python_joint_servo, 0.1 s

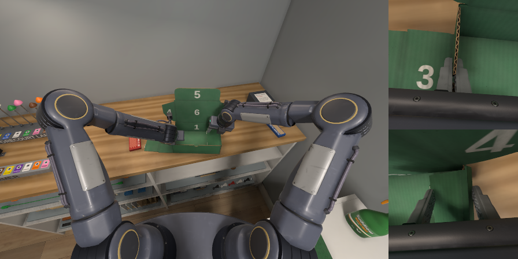R joints 13 45 32 97 -58 39 52, 555 -107 53, 30 18 -93, -3 -98 -20, 55. L joints 6 48 25 110 -108 39 99, 544 102 19, 56 -1 -83, -2 -100 0, 3. Torso joints 484. Base. Head 0 50. Camera 47 -1 674, 64 0 -77, 0 -100 0
right.servo_j([0.234, 0.791, 0.554, 1.687, -1.007, 0.687, 0.915])
right.gripper.move(0.055)
left.servo_j([0.101, 0.837, 0.432, 1.928, -1.888, 0.688, 1.719])
left.gripper.move(0.003)
torso.move(0.484)
base.move(0.000, 0.000, 0.000)
head.move(0.001, 0.874)

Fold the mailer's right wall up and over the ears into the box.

right.servo_j([0.067, 0.804, 0.413, 1.707, -1.168, 0.714, 1.103])
right.gripper.move(0.046)
left.servo_j([0.099, 0.859, 0.426, 1.923, -1.929, 0.696, 1.755])
left.gripper.move(0.000)
torso.move(0.483)
